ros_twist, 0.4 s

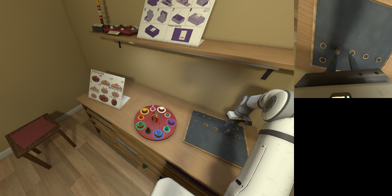R 682 -56 110, 1 0 -100, -42 91 0, 36. Base. Camera -6 197 743, 63 42 -65, 55 -83 0

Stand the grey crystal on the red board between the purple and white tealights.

twist: {linear: {x: 0.023, y: -0.040, z: -0.046}, angular: {x: 0.00, y: 0.00, z: 0.01}}
gripper: {position: 0.036}
cmd_vel: {linear: {x: 0.000, y: 0.000}, angular: {z: 0.000}}
